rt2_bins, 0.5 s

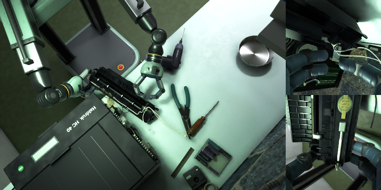R 449 -189 856, -13 69 -71, 22 -68 -70, 47, tips 0 -33 145, 12 33 146, -12 31 146. L 697 -95 901, 49 -79 -36, 74 60 -30, 15, tips 0 17 130, 12 -16 131, -12 -15 130. Camera 942 -238 1765, -29 16 -94, 69 72 -9

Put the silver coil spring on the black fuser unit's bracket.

0 131 137 128 85 120 129 189 128 128 128 128 128 128 128 128 128 124 141 132 150 121 126 182 128 128 127 128 128 128 128 128 128
